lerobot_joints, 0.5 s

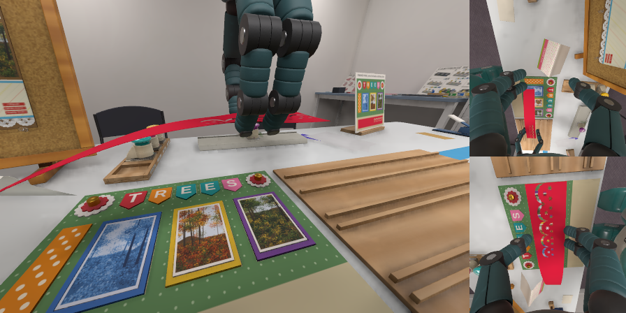R joints 111 53 -60 133 102 -98 -75, 333 -72 916, -1 0 -100, -100 0 1, 49, tips 0 -34 146, 12 33 147, -12 33 147. L joints 153 97 -99 118 -61 99 52, 400 294 1044, 0 0 -100, 100 0 0, 67, tips 0 43 146, 12 -41 146, -12 -41 146. Torso joints 378. Base. Head -14 24. Camera 185 -23 935, 88 -23 -41, -25 -97 0
{"right_j1.pos": 110.9, "right_j2.pos": 53.0, "right_j3.pos": -59.8, "right_j4.pos": 132.7, "right_j5.pos": 102.4, "right_j6.pos": -97.8, "right_j7.pos": -74.6, "right_grip.pos": 39, "right_thumb_x.pos": 0.0, "right_thumb_y.pos": -33.8, "right_thumb_z.pos": 145.8, "right_index_x.pos": 11.5, "right_index_y.pos": 32.7, "right_index_z.pos": 146.9, "right_middle_x.pos": -11.5, "right_middle_y.pos": 32.6, "right_middle_z.pos": 146.7, "left_j1.pos": 153.1, "left_j2.pos": 96.9, "left_j3.pos": -99.2, "left_j4.pos": 118.1, "left_j5.pos": -60.6, "left_j6.pos": 98.8, "left_j7.pos": 51.6, "left_grip.pos": 53, "left_thumb_x.pos": 0.0, "left_thumb_y.pos": 42.7, "left_thumb_z.pos": 145.7, "left_index_x.pos": 11.5, "left_index_y.pos": -41.3, "left_index_z.pos": 146.3, "left_middle_x.pos": -11.5, "left_middle_y.pos": -41.3, "left_middle_z.pos": 146.4, "t1.pos": 378.3, "forward.pos": 0.0, "left.pos": 0.0, "turn_left.pos": 0.0, "pan.pos": -14.3, "tilt.pos": 24.0}

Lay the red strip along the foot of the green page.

{"right_j1.pos": 110.6, "right_j2.pos": 53.1, "right_j3.pos": -59.9, "right_j4.pos": 132.1, "right_j5.pos": 102.1, "right_j6.pos": -97.8, "right_j7.pos": -75.4, "right_grip.pos": 38, "right_thumb_x.pos": 0.0, "right_thumb_y.pos": -32.8, "right_thumb_z.pos": 145.6, "right_index_x.pos": 11.5, "right_index_y.pos": 32.3, "right_index_z.pos": 146.8, "right_middle_x.pos": -11.5, "right_middle_y.pos": 32.1, "right_middle_z.pos": 146.6, "left_j1.pos": 152.7, "left_j2.pos": 96.4, "left_j3.pos": -99.4, "left_j4.pos": 117.4, "left_j5.pos": -60.8, "left_j6.pos": 98.5, "left_j7.pos": 51.2, "left_grip.pos": 54, "left_thumb_x.pos": 0.0, "left_thumb_y.pos": 43.1, "left_thumb_z.pos": 145.6, "left_index_x.pos": 11.5, "left_index_y.pos": -41.7, "left_index_z.pos": 146.3, "left_middle_x.pos": -11.5, "left_middle_y.pos": -41.6, "left_middle_z.pos": 146.4, "t1.pos": 378.3, "forward.pos": -107.2, "left.pos": -3.0, "turn_left.pos": -0.1, "pan.pos": -14.3, "tilt.pos": 24.0}
